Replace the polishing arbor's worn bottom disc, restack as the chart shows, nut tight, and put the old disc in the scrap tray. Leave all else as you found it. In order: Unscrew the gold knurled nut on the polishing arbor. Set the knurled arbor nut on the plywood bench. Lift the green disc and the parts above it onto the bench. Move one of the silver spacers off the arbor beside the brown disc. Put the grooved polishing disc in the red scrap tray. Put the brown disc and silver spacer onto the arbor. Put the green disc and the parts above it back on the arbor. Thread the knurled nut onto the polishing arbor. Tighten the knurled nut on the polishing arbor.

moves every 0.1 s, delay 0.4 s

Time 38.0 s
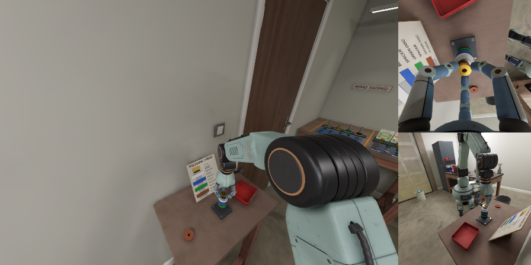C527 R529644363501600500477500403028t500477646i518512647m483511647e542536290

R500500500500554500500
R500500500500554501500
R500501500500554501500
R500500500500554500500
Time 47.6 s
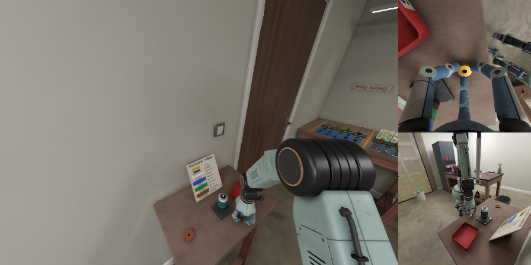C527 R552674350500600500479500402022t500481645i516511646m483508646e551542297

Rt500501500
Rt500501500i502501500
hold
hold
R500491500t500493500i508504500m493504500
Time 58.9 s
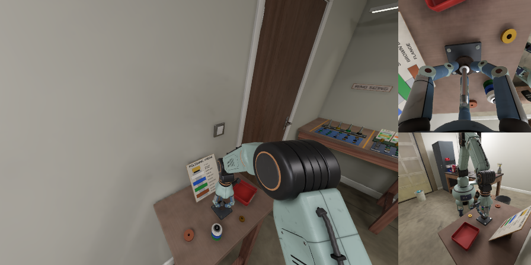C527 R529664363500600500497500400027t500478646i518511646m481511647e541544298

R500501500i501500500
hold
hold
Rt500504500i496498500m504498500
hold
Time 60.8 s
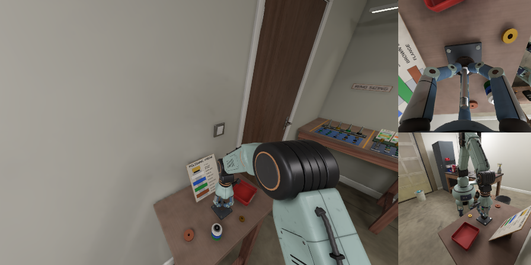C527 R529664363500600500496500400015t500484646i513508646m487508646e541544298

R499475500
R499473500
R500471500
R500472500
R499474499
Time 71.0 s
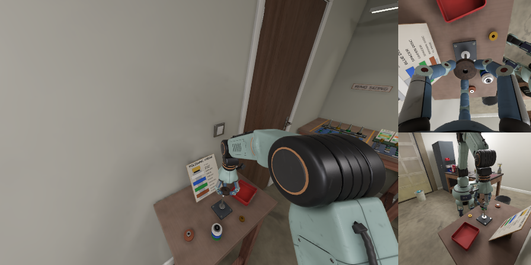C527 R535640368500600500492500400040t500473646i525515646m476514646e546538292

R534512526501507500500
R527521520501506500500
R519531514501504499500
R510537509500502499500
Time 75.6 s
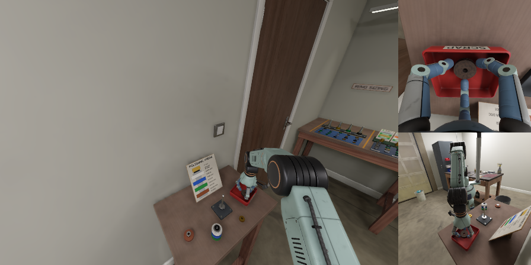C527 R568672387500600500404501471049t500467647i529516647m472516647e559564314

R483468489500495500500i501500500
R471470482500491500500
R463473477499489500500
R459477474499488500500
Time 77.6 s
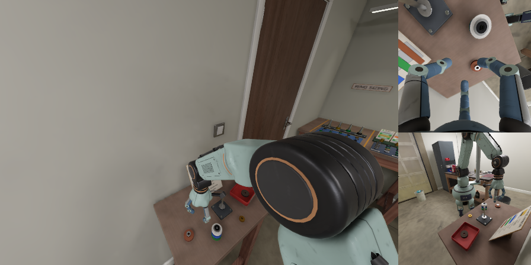C527 R496651339501600500450500414056t500464647i531518647m469518647e530533281

R497512498
R500504499
R500500500
hold
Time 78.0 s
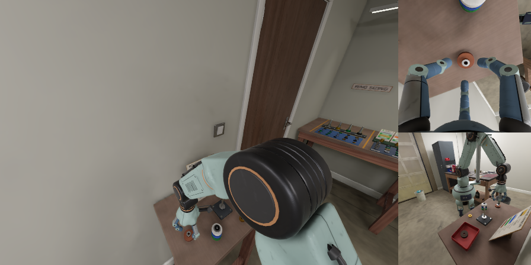C527 R487662332501600500460501408056t500464647i531518647m469518647e524536283

hold
hold
hold
hold
R500500501
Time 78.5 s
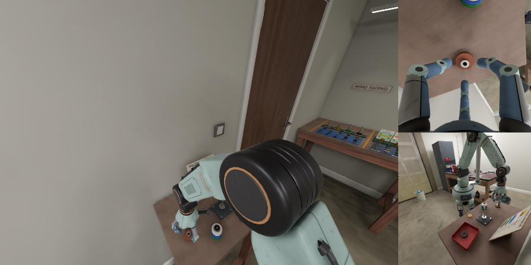C527 R487664332500600500461500408056t500464647i531518647m469518647e523538285

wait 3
R500509499
R500518499
R500522499
R500520500
R501512500
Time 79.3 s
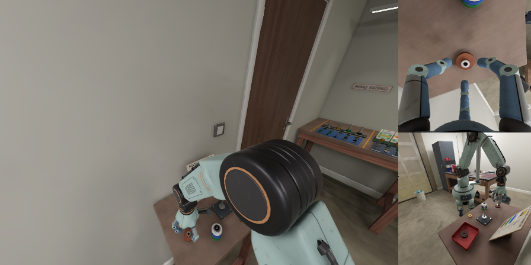C527 R487665332500600501461500408056t500464647i531518647m469518647e522538285

hold
hold
hold
Rt500505500i496498500m504497500
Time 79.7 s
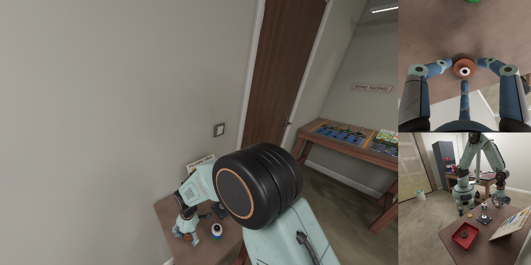C527 R487673332500600500461500408056t500464647i531518647m469518647e520542289

hold
Rt500505500i496498500m504497500
Rt500505500i496498500m504498500
Rt500505500i496498500m504498500
Rt500505500i496498500m504498500
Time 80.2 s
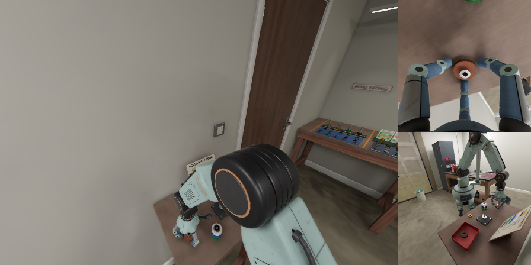C527 R487674332500600500461500408055t500465647i531518646m470518647e520542289

Rt500503499i497498499m503498499
Rt500507497i491494496m509494496
Rt500512495i485491493m516491493
Rt500513495i483490493m517490493
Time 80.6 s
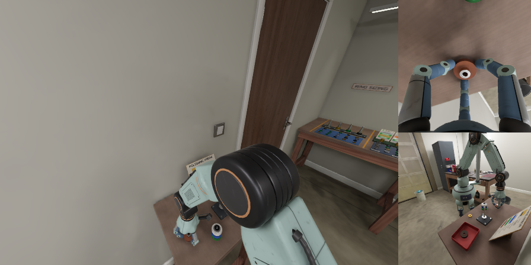C527 R487673332500600500461500408043t500472647i526516647m475515647e520542289

hold
Ri484491494
Rm516491493
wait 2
R500493500
R502485501499499500500
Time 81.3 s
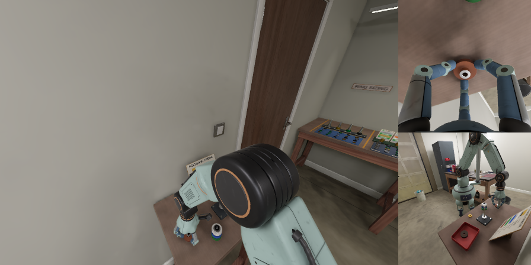C527 R487674332500600500461500408040t500473646i525515646m475514646e520542289

R509479506499497500500
R518476514500494500500
R527474521500491500500
R532474524500490500500
R534473526500489499500
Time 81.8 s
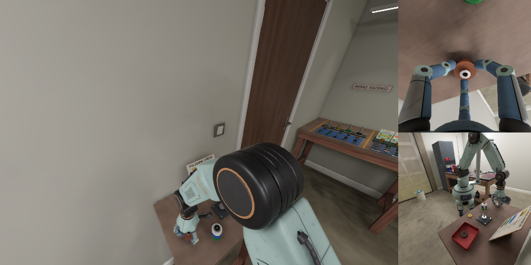C527 R488669332500600500462500408040t500473646i525515646m475514646e522539287

R535473526500489499500
R536473526500489500500
R535474526500489500500
R535474527501489499500
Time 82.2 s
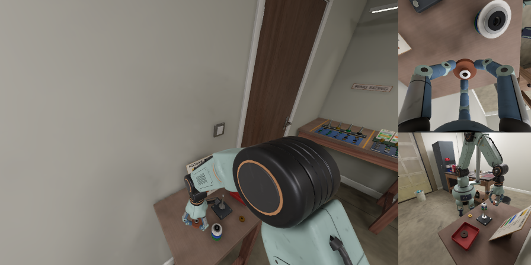C527 R500658341500600500475500403040t500473646i525515646m475514646e531535285

R534476526501489499500
R530483522500490499500
R525491518500492499500i484492494m517492493
R515502512500495499500
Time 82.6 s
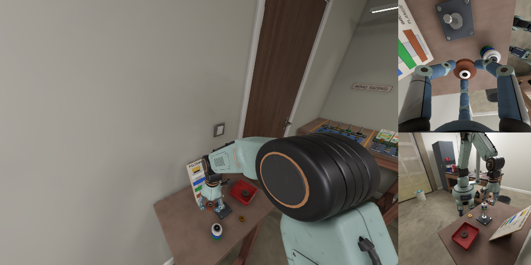C527 R515646353499600500492500400040t500473646i525515646m475514646e538534285

R507509506
R502508502
R500503501
hold
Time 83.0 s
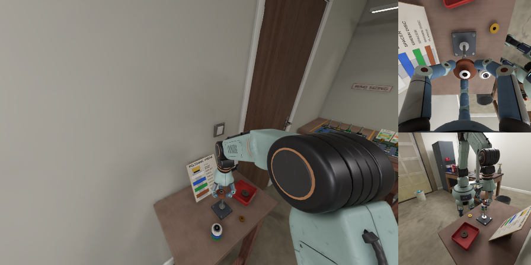C527 R527640362500600500505500400040t500473646i525515646m475514646e542535288

hold
R500501500
R500503500
R501504500
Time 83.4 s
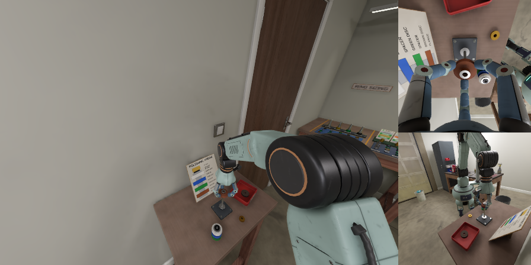C527 R529642363501600500506500400040t500473646i525515646m475514646e542536290

R501504500
R500504500
R500504500
hold
hold
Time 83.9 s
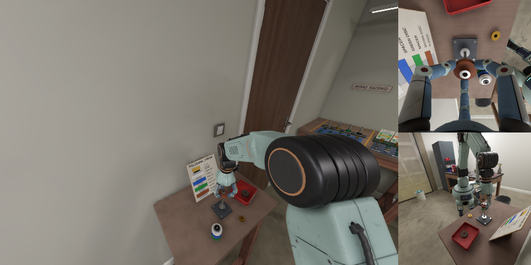C527 R529644363501600500506500400040t500473646i525515646m475514646e542537290

hold
hold
R499504500
R500508500
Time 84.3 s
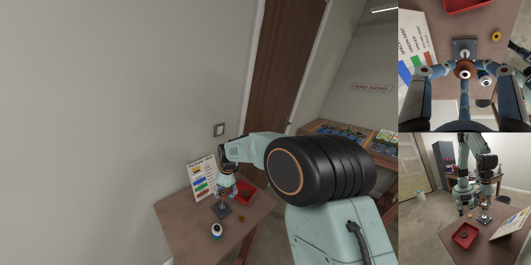C527 R529645363501600500506500400040t500473646i525515646m475514646e542537291

R500510500
R500511500
R500516500
R500522500
R500527500
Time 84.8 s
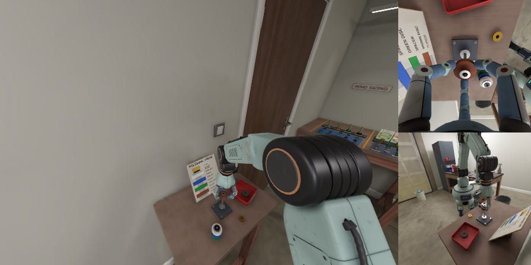C527 R529647363501600500506500400040t500473646i525515646m476514646e542538291

R500529500
R500526500
R500521500501500500500
R500512500
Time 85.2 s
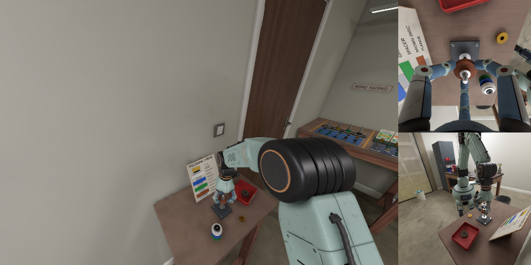C527 R529657363501600500506500400040t500473646i525515646m476514646e541542296

hold
hold
hold
hold
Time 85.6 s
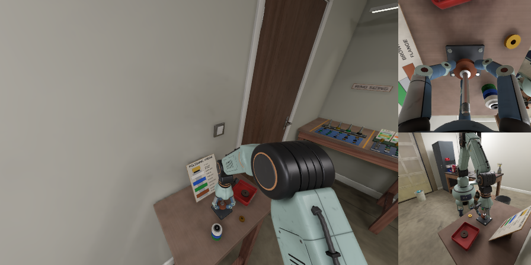C527 R529666363501600500506500400040t500473646i525515646m476514646e541545299

Rt500509497i487494495m513494495
Rt500503499i496498499m504498499
Rt500499500i501500500m499500500
Rt500497500i503501500m497501500
Rt500495500i504502500m496502500
Rt500493500i505503500m495503500
Rt500495500i503501500m497502500
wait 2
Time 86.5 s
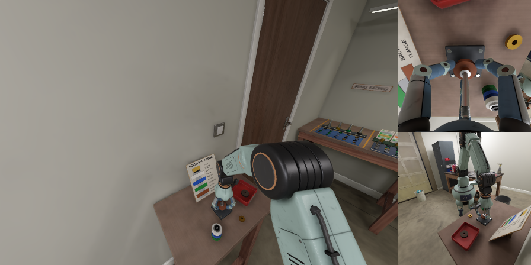C527 R529666363501600500506500400045t500470646i527516646m473515647e541546300

hold
R500490500t500499500i500501500m499501500
R500479500
R500467500
R500459500
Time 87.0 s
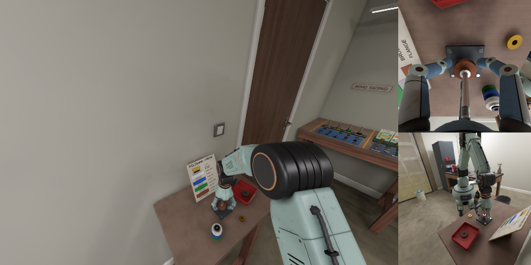C527 R529666363501600500506500400054t500465646i531517646m470517647e540546300

R500458500
R500463499
R499474495
R497485488499500501500
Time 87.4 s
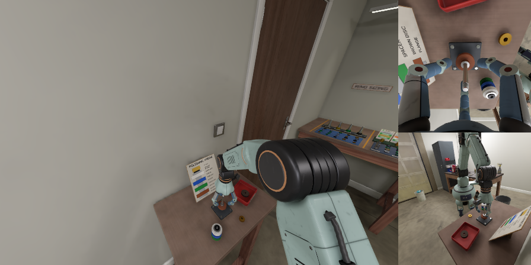C527 R529653364501600501506501400056t500464646i531518646m469518647e542540294

R492495475499501501500
R487502464500502500500
R484506456500503500500
R484510454499503500500
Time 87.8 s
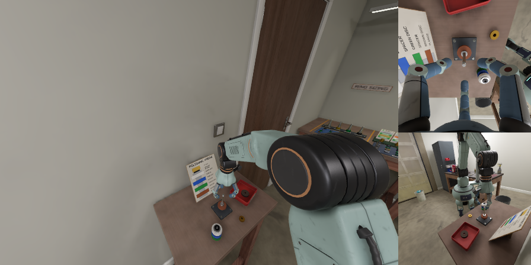C527 R528641362500600501506501400056t500464646i531518646m469518647e542535288

R486517459499503500500
R488522466
R492524479500501500500
R497522491500501500500
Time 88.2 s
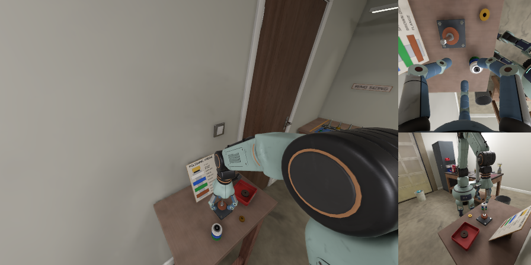C527 R522643343500600500502500400056t500464646i531518646m469518647e541528276

R499513497
R500504500
R500500500
hold
